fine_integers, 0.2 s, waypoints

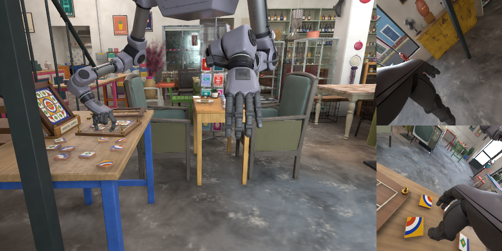R 199 -382 857, 1 -3 -100, -48 88 -3, 58, tips 15 10 124, 24 83 126, 5 83 125, -11 40 66, -27 38 59. L 280 320 1005, 0 0 -100, -86 -50 0, 96, tips 15 12 123, 26 -105 124, 5 -106 125, -16 -106 122, -40 -102 103. Base. Camera 783 589 1162, -75 -61 -27, -63 78 -1
19908,-38189,85654,-7786,30372,-520,5750,1539,1035,12432,2375,8283,12556,500,8287,12536,-1131,4005,6563,-2703,3757,5945,27956,31983,100504,-27231,15644,-1,9600,1502,1197,12309,2592,-10547,12442,500,-10624,12529,-1612,-10634,12168,-3973,-10205,10317,0,0,0

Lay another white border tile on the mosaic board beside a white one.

25810,-34708,85166,-7532,30453,-384,5780,1546,1043,12434,2368,8237,12557,500,8243,12539,-1152,4010,6518,-2720,3759,5932,27973,31995,100505,-27249,15663,-20,9600,1500,1196,12309,2592,-10541,12444,500,-10618,12530,-1612,-10633,12168,-3972,-10201,10319,-7,-1,2
